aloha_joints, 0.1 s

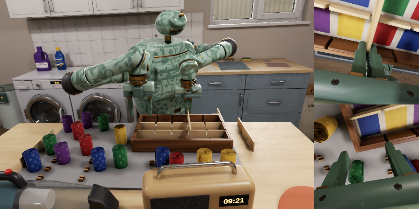R joints 94 85 -61 128 -132 139 -146, 364 -407 163, 1 -2 -100, 70 72 -1, 60. L joints 115 -14 -98 82 137 -98 80, 386 -164 102, -3 3 -100, -69 -72 0, 4. Torso joints 277. Base. Camera 1014 -837 504, -73 58 -37, 63 77 -4
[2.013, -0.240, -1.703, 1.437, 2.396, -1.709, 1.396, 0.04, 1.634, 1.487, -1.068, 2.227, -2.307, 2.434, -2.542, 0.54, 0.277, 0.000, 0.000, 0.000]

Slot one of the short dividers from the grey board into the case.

[2.005, -0.233, -1.707, 1.454, 2.363, -1.688, 1.398, 0.00, 1.634, 1.487, -1.068, 2.227, -2.307, 2.435, -2.543, 0.54, 0.277, 0.000, 0.000, 0.000]
